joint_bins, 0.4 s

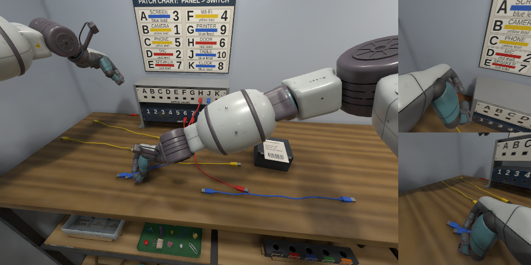R joints 138 23 -119 111 -138 29 -65, 685 191 -1, -17 52 -84, 95 31 0, 5, tips 25 37 133, 27 68 136, 9 55 93. L joints 144 49 -103 81 -93 46 -112, 978 256 252, 19 -53 -83, -94 -34 -1, 14, tips 24 -34 133, 26 -82 135, 9 -54 93. Torso joints 287. Base. Head -5 34. Camera 264 -8 455, 83 -7 -56, -9 -100 0

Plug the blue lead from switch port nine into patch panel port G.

128 128 128 128 128 128 128 0 129 136 125 130 120 124 128 127 123 128 128 128 128 128 128 128 30 128 128 128 128 128 128 128 128 128 128 128 128 128 128 128
